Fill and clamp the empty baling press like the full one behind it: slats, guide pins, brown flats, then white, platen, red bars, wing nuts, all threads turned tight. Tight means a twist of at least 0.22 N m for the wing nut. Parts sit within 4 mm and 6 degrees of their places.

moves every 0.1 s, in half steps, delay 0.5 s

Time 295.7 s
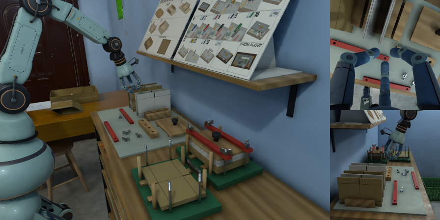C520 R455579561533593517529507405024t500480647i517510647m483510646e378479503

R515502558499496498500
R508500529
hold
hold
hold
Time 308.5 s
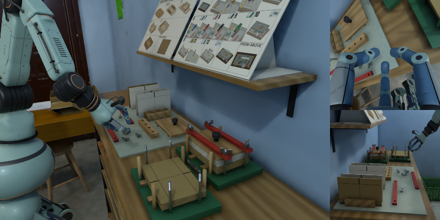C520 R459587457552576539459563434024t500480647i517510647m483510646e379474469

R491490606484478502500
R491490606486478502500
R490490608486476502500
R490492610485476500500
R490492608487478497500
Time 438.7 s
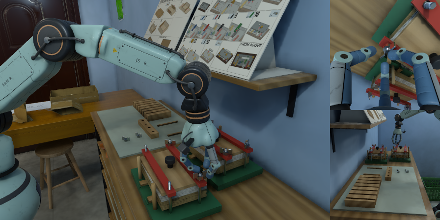C520 R523593387510599503451503587049t500467646i531518646m475514647e435507405

hold
R496500501
R482502501499500504500
R465502501500502508500
R458500507502506506500
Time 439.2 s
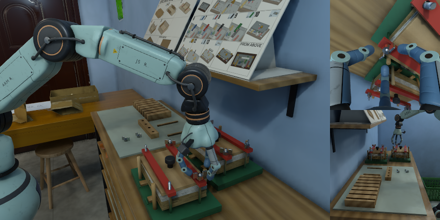C520 R523593387510599503451503587047t500469647i528516647m473516647e435507405

R460498515501510502500
R470500529501510502500
R486500539501510502500
R505502542501512502500
R522500537500512500500t500503499
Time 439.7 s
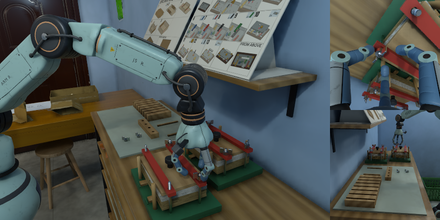C520 R515593388507600503454501589046t500469647i527516646m473516647e432503406

R536500526502512499500t500504499
R542500511502512499500
R543502491500510500500t500502500
R536502474500510500500
R519502462502512499500t500498501
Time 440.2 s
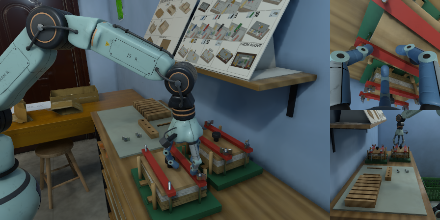C520 R516593398506600502464500593047t500468647i527516646m473516647e431501410

R501502458502512499500
R482500465502510499500t500495501
R469500477500510500500
R461500494501512502500t500495501
R462500512501512502500t500496501
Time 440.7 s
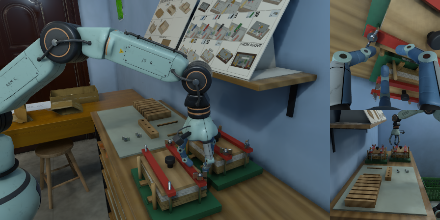C520 R524593394506600502474499596043t500473646i527516646m473516647e437510407

R472500528500512500500
R487500539500512500500t500501500
R507500542501512502500t500503499
R524500535501512502500t500505499
R537502523502512501500t500506499
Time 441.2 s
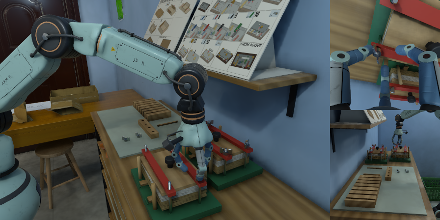C520 R517593390507600503484498599048t500466647i527516646m473516647e432503407

R545502507502512499500t500506499
R541500485502510499500t500504499
R534500470500510500500t500502499
R516502460500512500500
R497502459502512499500t500498501
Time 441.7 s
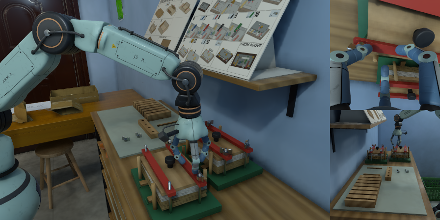C520 R519593399506600503496498600048t500467647i527516646m473516647e434505410

R481502466502510499500t500496501
R467502478500510500500t500494502
R462500496500512500500t500493502
R462500514500512500500t500494502
R475500531501512502500
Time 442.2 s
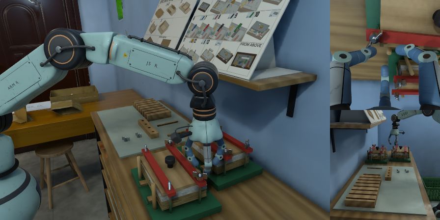C520 R526593392506600503507497600043t500474645i527516646m473516647e438513406

R490500542501512502500
R510500539501512502500t500502499
R527500532500512500500t500504499
R540500518502512499500t500506498
R544500501502512499500t500506498
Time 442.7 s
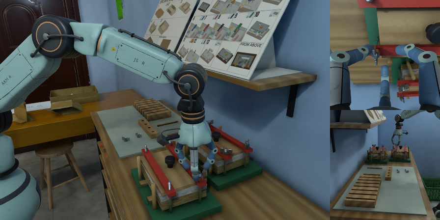C520 R518593393506600503519496598049t500464648i527516646m473516647e433504408

R540502481502510499500t500505499
R531502467500510500500t500503499
R512502460500512500500t500501500
R495502458502512499500
R477502467502510499500t500497501
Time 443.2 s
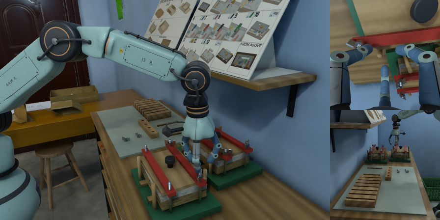C520 R526593398506600503530496595046t500469646i527516646m473516647e438511409

R466502480500510500500t500495502
R463500500500512500500t500494502
R465500518500512500500t500494502
R475500531501512502500t500496501
R492500541501512502500
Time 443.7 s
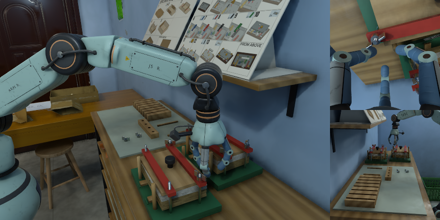C520 R526594389506600503540495592043t500474645i527516646m473516647e439514405

R515500540501512502500
R531500531502512499500
R541502514502512499500t500504499
R544502494500512500500t500505499
R537502478500510500500t500506499
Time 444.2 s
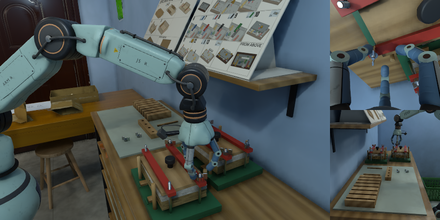C520 R520594395506600502550495586049t500465648i527516646m473516647e435506408

R526500464502510499500t500505499
R507500457502512499500
R491502457500512500500
R475502469500510500500t500498500
R465500485502510499500t500496501
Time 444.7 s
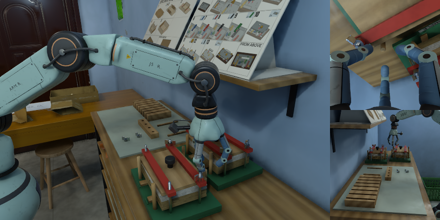C520 R530594396506600502558495581046t500469647i527516646m473516647e441517407

R461500502500512500500t500494501
R463502518500512500500t500493502
R478502535501512502500t500492502
R492500541501512502500
R499500529
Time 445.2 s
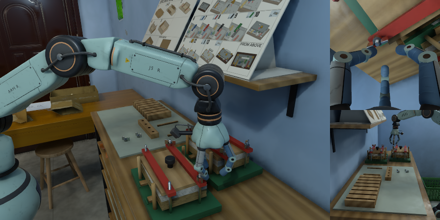C520 R527594387507600503567493574043t500475645i527516646m473516647e439514403

Rt500503499
R502500508t500507499
Rt500508499
R502496506t500504499i495497500m505497500
R496476509i490494500m511494500
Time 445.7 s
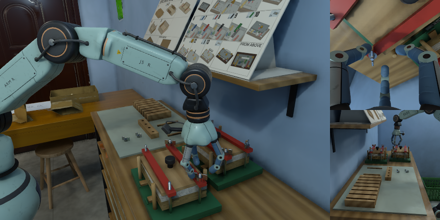C520 R522594393506600502574494567051t500461648i527516646m473516647e436508407

R490458517500498500500t500503499i490494500
R476462548501494502500t500503499m507496500
R460476581499492504500t500513497i491495495m510494495
R455484595499492502500t500506500i496498500m504498500
R453488595499492502500t500511500
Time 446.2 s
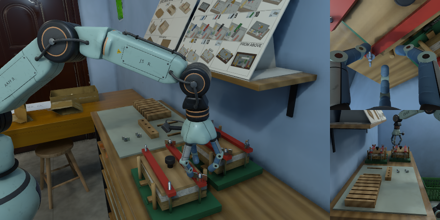C520 R521591394506600502574494567040t500464647i521512647m479512647e435507408

R451492596499492504500t500510501
R453494595499490502500t500511500
R454496593499490502500t500511495i484490491m516490491
R451500596501492502500t500503500i500499500m500499500
R451508596501492502500i503502501m497502501
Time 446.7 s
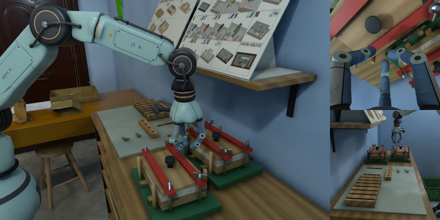C520 R512585414505600502570496572022t500473646i514508646m487508646e426496418

R452514593499490502500
R452520593499490502500
R454526591501492502500
R455530587501492502500
R453534587501490504500
